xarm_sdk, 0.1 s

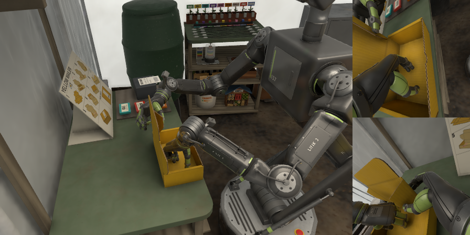R 583 -38 914, -3 94 -34, 100 3 0, 50, tips 14 13 125, 23 78 125, 6 78 125, -10 40 66, -21 39 59. L 502 77 803, -5 16 -99, -46 87 16, 50, tips 15 -15 124, 23 -79 126, 7 -79 125, -10 -40 66, -21 -39 60. Base. Camera 639 728 1504, -15 -79 -59, -98 22 -3
right.set_servo_cartesian([583.1, -38.4, 913.8, 179.6, -70.3, 92.1])
right.set_gripper_position(445)
right.move_thumb(14.0, 12.7, 124.8)
right.move_index(23.3, 78.1, 125.4)
right.move_middle(6.3, 77.9, 125.2)
right.move_ring(-9.6, 40.2, 65.7)
right.move_little(-21.1, 38.8, 59.4)
left.set_servo_cartesian([502.1, 76.9, 803.3, 170.6, 1.7, -152.4])
left.set_gripper_position(441)
left.move_thumb(14.7, -14.5, 124.1)
left.move_index(23.5, -79.3, 125.8)
left.move_middle(6.7, -79.4, 125.3)
left.move_ring(-9.7, -40.3, 66.3)
left.move_little(-21.2, -39.3, 59.6)
base.move(0.0, 0.0, 0.0)

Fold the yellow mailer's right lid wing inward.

right.set_servo_cartesian([607.1, -26.9, 911.8, 179.8, -70.2, 91.8])
right.set_gripper_position(447)
right.move_thumb(16.2, 12.8, 124.8)
right.move_middle(6.3, 78.8, 124.9)
right.move_ring(-9.6, 39.5, 65.7)
right.move_little(-20.9, 38.7, 59.4)
left.set_servo_cartesian([500.7, 82.1, 791.2, 168.5, 2.0, -152.2])
left.set_gripper_position(459)
left.move_thumb(14.9, -14.9, 124.3)
left.move_index(22.5, -83.4, 125.8)
left.move_middle(6.6, -79.5, 124.7)
left.move_ring(-9.8, -40.4, 65.6)
left.move_little(-21.0, -39.3, 59.7)
base.move(0.0, -0.1, 0.0)
